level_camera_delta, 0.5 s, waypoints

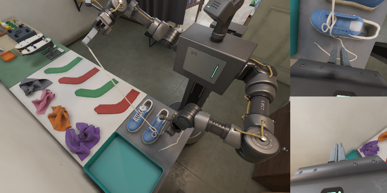R -250 311 485, -56 26 -78, -57 56 60, 1. L 107 801 300, -21 97 15, 59 0 81, 12. Base. Camera 920, -4 83 56, 100 4 0

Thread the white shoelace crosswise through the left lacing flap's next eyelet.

R497495501500500500499 L500500500500500500500 B500500500
